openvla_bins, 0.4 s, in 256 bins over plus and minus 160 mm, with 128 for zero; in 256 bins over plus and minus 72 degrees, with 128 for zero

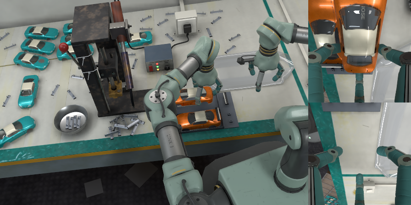R 403 -86 1355, 10 61 79, 44 -74 51, 78, tips 0 -47 147, 41 23 147, -41 24 146. L 193 -35 1416, 7 61 79, -56 -63 54, 72, tips 0 46 146, 41 -23 146, -33 -20 146. Base. Camera 1192, -11 -61 -79

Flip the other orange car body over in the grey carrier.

128 128 128 128 128 128 140 128 128 128 128 128 128 128 128 128 129 132 139 128 127 129 103 128 128 128 128 128 128 128 128 128 128 128 128
